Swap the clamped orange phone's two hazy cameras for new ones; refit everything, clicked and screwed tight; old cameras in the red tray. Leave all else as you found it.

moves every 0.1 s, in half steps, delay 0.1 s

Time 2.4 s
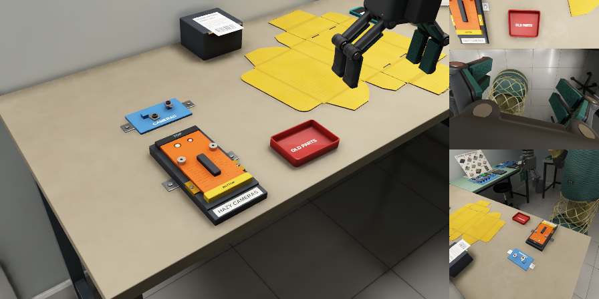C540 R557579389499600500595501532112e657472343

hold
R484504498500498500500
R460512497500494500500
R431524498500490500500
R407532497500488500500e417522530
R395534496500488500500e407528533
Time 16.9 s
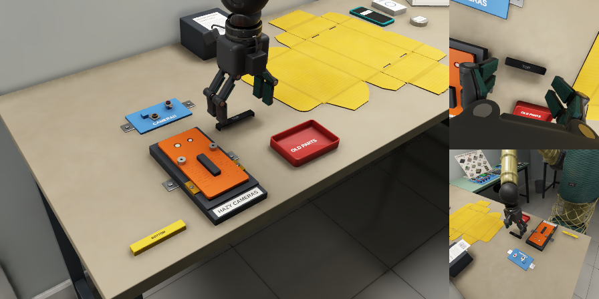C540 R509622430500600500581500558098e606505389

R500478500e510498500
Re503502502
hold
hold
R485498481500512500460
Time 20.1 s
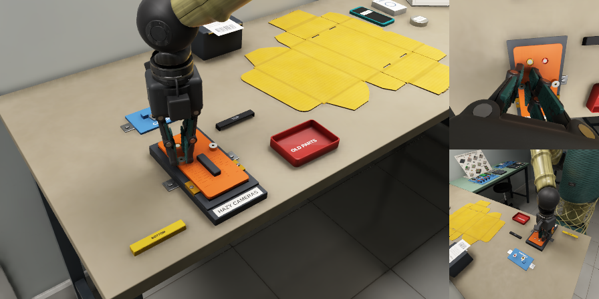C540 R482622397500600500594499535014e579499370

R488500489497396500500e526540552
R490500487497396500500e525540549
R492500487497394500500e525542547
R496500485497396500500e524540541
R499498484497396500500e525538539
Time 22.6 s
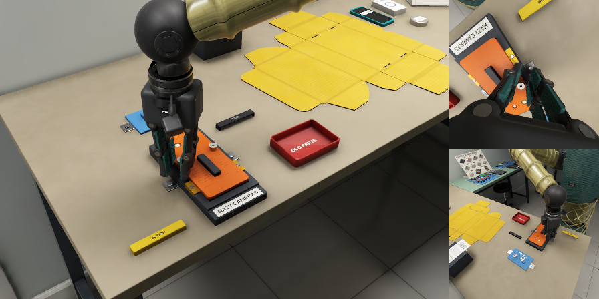C540 R482622389500600500402500520021e596526398

R490500507502604501500e476466472
R490498510500604500500e479464471
R493498512500604500500e477466470
R495500514500604500500e480464467
R499500514500604500500e480466467
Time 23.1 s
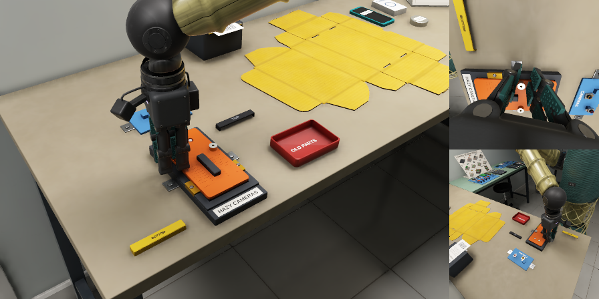C540 R479622392500600500473500596021e590516390

R501498516502604501500e481464465
R505498514502604501500e481462463
R506498512500604500500e480462460
R509500512500604500500e479464459
R511500508500604500500e478464456
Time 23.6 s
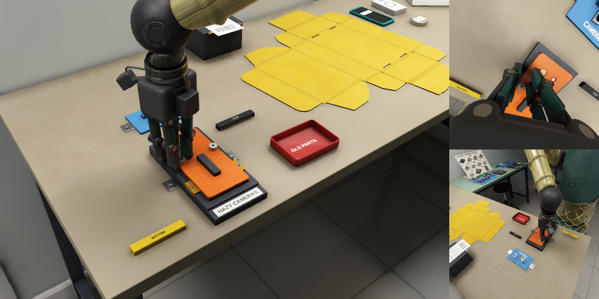C540 R480622396499600500566501575021e584506380

R515500506501604498500e478462453
R515498504501604498500e474462448
R513498502500598500500e476466449
R509498502500560500500e485480466
R503498500500520500500e494494488
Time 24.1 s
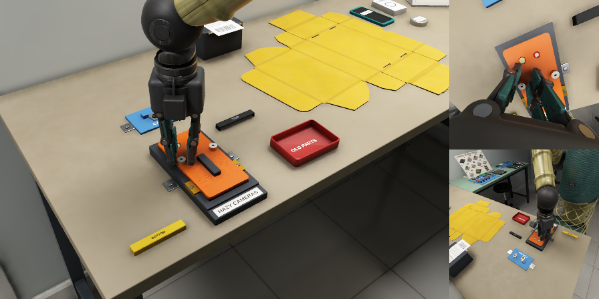C540 R483622398500600500600500491021e578496367

hold
R500500500
R500500500500500500488
hold
hold
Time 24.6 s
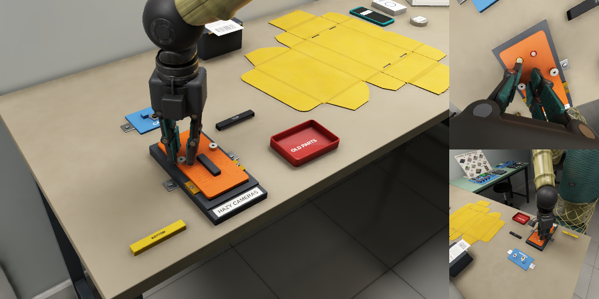C540 R484622398500600500599500487014e577495366

hold
R498498499500496500500
R497500500500482500495
R493500500500462500500
R490500497500434500500e518522536
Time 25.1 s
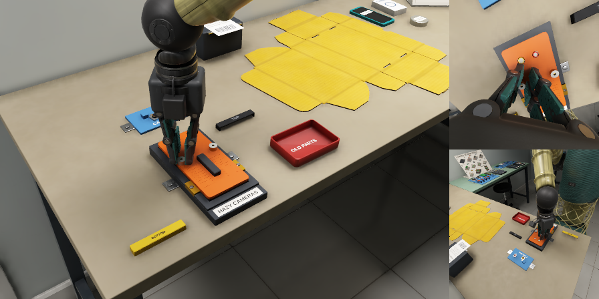C540 R483622398500600500600500493013e577496366

R486500495500408500500e525532549
R486500492499398502500e527538553
R487500490499396502500e526540552
R488500489497396500500e525540549
R491500486497396500500e523540545
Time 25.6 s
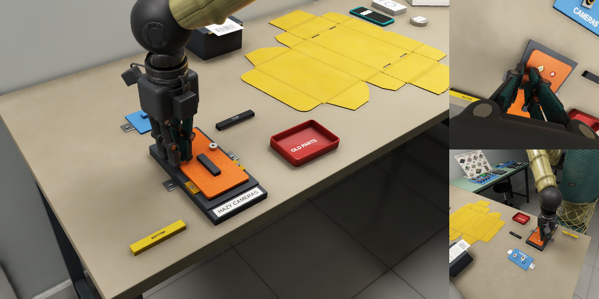C540 R480622397500600501572499569013e583504378

R494500485497396500500e524540541
R496500485497396500500e524540541
R499500484497396500500e525538539
R504498485497396500500e525538537
R505498486497396500500e525538534
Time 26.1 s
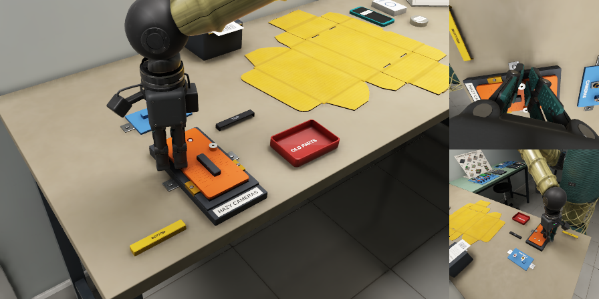C540 R479622393500600501481499598013e588514388

R508498489497396500500e526536532
R510498490497396500500e524536531
R510500493498396499500e524536528
R514500495500396500500e524536528
R514498498500394500500e525536527
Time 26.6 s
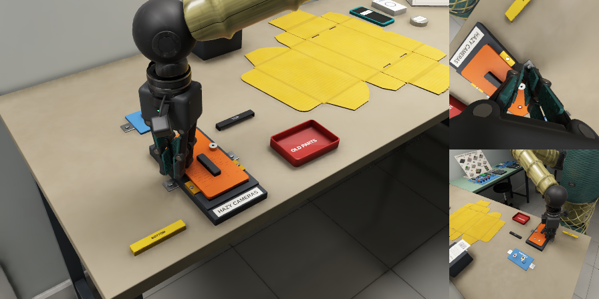C540 R482622389500600500404500529013e595524397

R513498502498394499500e522536524
R512498504498402499500e520532520
R506500502500440500500e512518511
hold
R497500500
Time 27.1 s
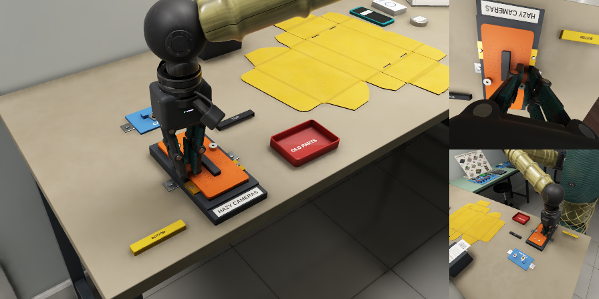C540 R485622390500600500411500454013e601532403

R497500500500500500500
hold
hold
R496500499502518501510
R491500498502540501508
R488500496500568500500e485480486
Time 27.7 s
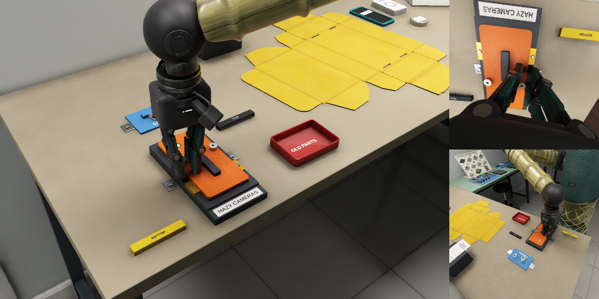C540 R485622390500600500409500458016e600532402

R488500496500592500500e481474483
R486498499500604500500e477468477
R486500502500606500500e477466475
R485500506502604501500e478466473
R487500508502604501500e478466473
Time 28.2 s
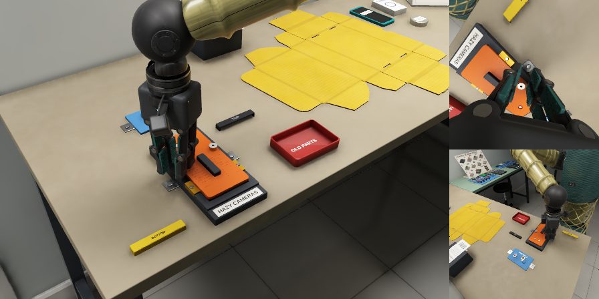C540 R481622390500600500413500549021e595524397

R492498511500604500500e479466471
R493498512500604500500e479464469
R495498514500604500500e480464467
R498500513500604500500e480464467
R501500516502604501500e483464467
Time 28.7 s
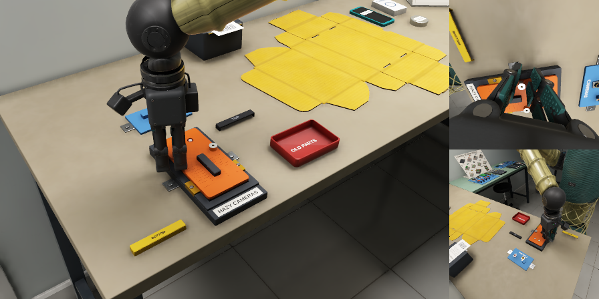C540 R479622393500600500483500599021e589515389

R505500514501604498500e481464465
R508498513501604498500e481464463
R509498512500604500500
R513500510500604500500
R514498508500604500500e479460451
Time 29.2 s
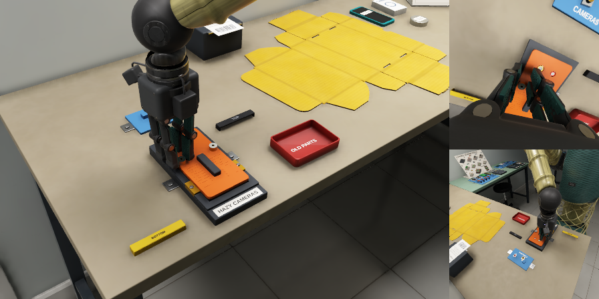C540 R480622397500600500574500568021e583505379

R515498504502604501500e478462450
R514500501503596500500e478466450
R510498500501560498500e484480468
R502498501e494494488
R500502500500502500500
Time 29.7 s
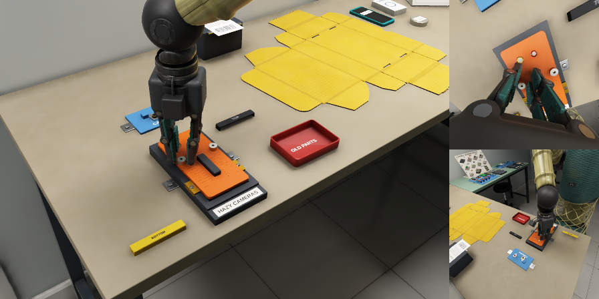C540 R484621398500600500599500487021e578496367

R500500500500500500500
hold
hold
hold
R500500500500500500487
hold
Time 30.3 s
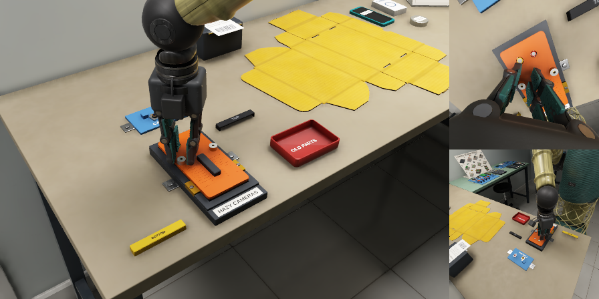C540 R484622398500600500599500487021e578496366

hold
hold
R498500499500490500500
R496500499500474500500
R491500498500448500504
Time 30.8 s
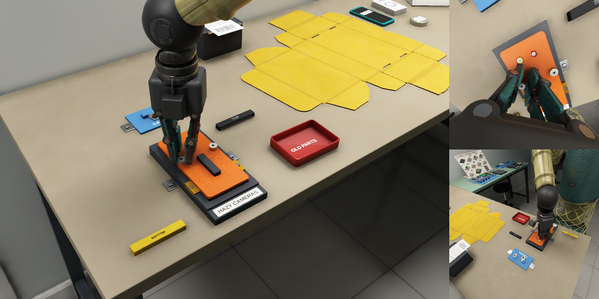C540 R484622398500600500600500490013e578496367

R487500498500418500500e521530546
R486500495497402500500e526538555
R486500492497398500500e527540553
R488500489499396502500e525542549
R490500487499394502500e523540545
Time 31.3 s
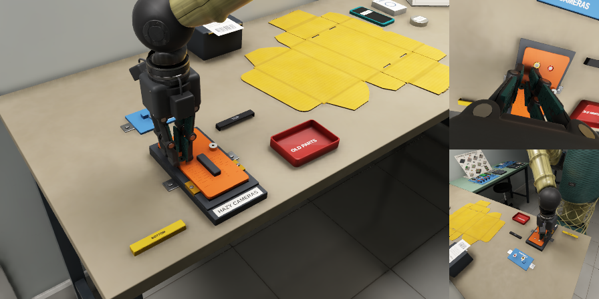C540 R480622397501600500579499561013e582504377

R492500487497396500500e523540543
R496500485497396500500e523540540
R499500484497396500500e524540538
R501500486497396500500e522538537
R504500485497396500500e523538535
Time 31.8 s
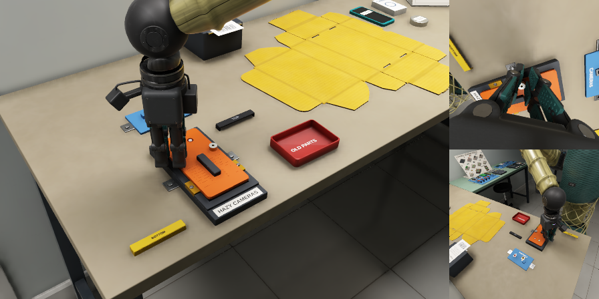C540 R479622393500600501491499600013e588514388

R507500488497396500500e525538534
R508500489497396500500e524538531
R512500491498396499500e523536530
R512500494498396499500e524536528
R512500497498396499500e525536527
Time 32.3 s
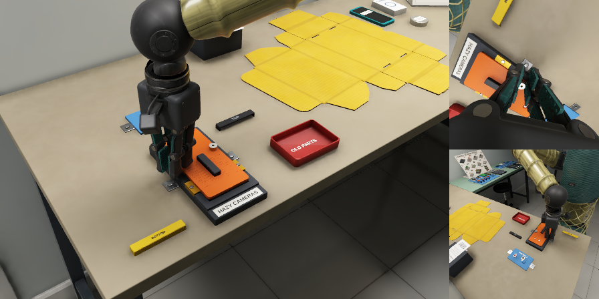C540 R481622390500600501412500547013e594524396

R513500500500396500500e523536525
R513500502500396500500e522536524
R509500504498418499500
R503500502498462499500
R499500502500490500500
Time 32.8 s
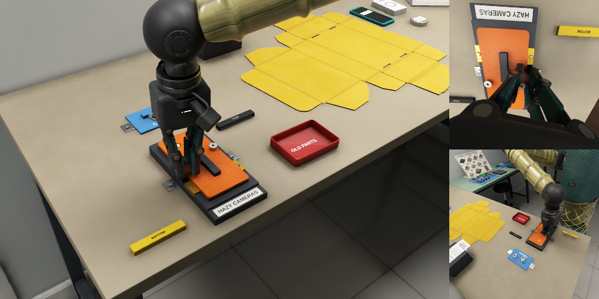C540 R485622390500600500410500457013e601533403

hold
hold
R494500498502518501510
R492500497502540501508
R488500496500570500500e485480486
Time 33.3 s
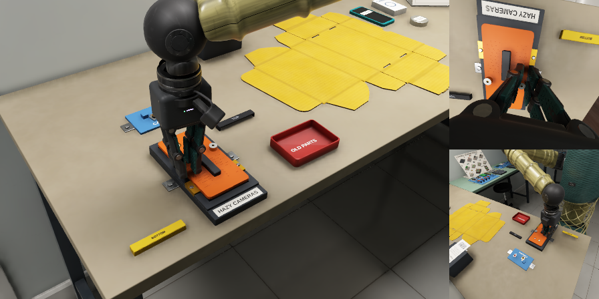C540 R485621390500600500411500454013e600532403

R487500498500594500500e479476481
R484500501500602500500e477468477
R486498502500604500500e477466475
R488500506500604500500e478466473
R488500509502604501500e478466473
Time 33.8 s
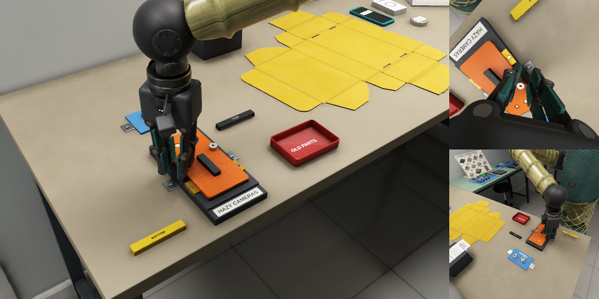C540 R481621390500600500408500539021e595525397

R489498512502604501500e478466473
R492498511500604500500e477466470
R498500513500606500500e479466469
R499500514500606500500e480464467
R501498516500604500500e481462465
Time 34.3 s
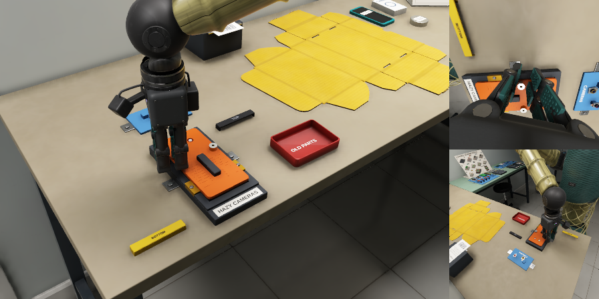C540 R479622392500600500473500596021e589516389

R503498512500604500500e481464465
R506500512501604498500e482464464
R509500512501604498500e480462460
R513498510502604501500e481460455
R514498508502604501500e481460453
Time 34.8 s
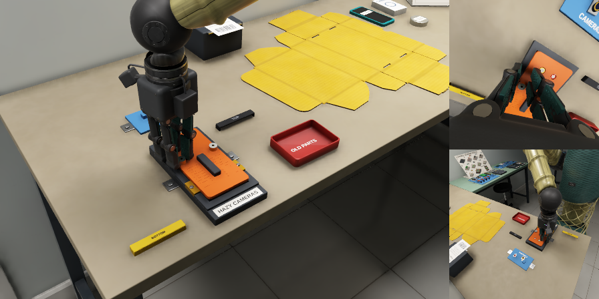C540 R480622397500600500574500567021e584506380

R515498504500604500500e478462450
R514500501500596500500e475466451
R509500502500560500500e484480468
R503498500e496494489
Re498500499
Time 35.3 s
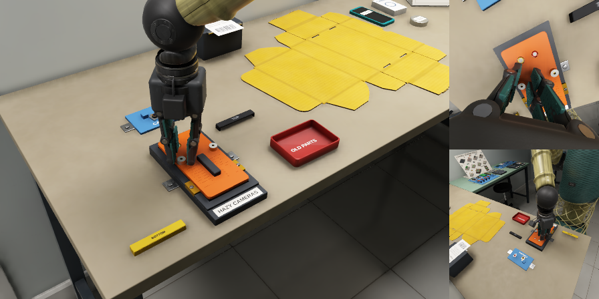C540 R483622398499600500599501488021e579496368

R500500500
R500500500501500498487
R500500500
hold
hold
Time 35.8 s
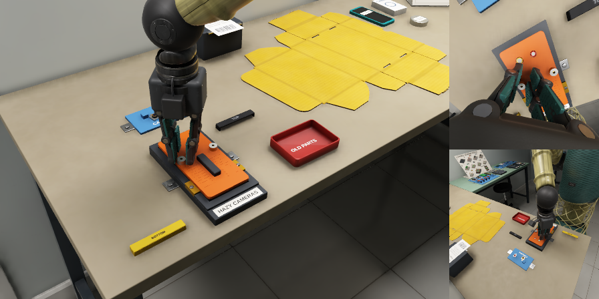C540 R484622398500600500599500487014e578496367

R498498499500496500500
R496498499500482500500
R494498498500462500504
R490498497499434502500e521526541
R486500495497408500500e526538555
